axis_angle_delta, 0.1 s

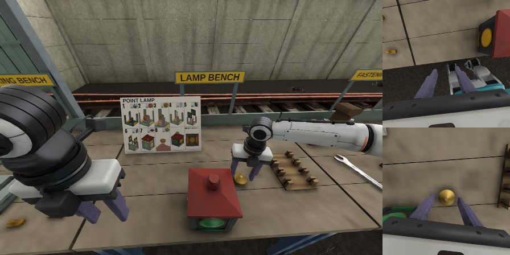R 434 -276 40, 0 0 -100, -30 -95 0, 70. L 294 155 209, 0 0 -100, -9 -100 0, 54. Base. Head -9 37. Camera 156 -13 543, 79 -12 -61, -15 -99 0

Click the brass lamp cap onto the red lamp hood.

right position: 0.0 -0.1 -1.6; rotation: 0.26 -0.90 -0.34 0.1
left position: 0.0 0.0 0.0
base: 0.0 0.0 0.0
head: -0.1 0.0
